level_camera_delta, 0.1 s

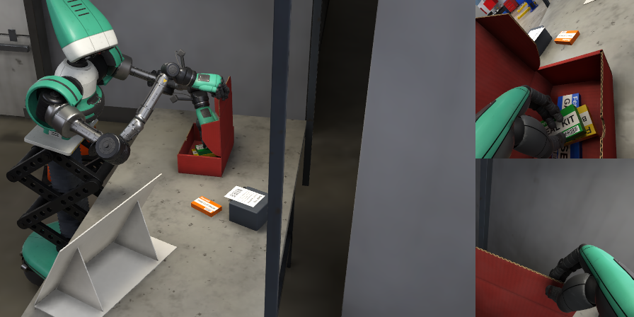R -56 993 2060, 38 87 32, 92 -34 -17, 0, tips 15 41 123, 21 53 125, 7 51 125, -10 41 57, -22 41 52. L -124 1228 2134, 1 100 -3, -42 3 91, 13, tips 14 -32 124, 24 -61 124, 6 -58 123, -10 -43 56, -22 -42 51. Base. Camera 2071, 0 52 85, 100 0 0

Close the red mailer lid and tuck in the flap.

R503501498500500500500t505534481i499481491m497482489r500500500l500500500 L500524502502500502487t502490498i499503500m500500500r500500500l501501501 B500500500
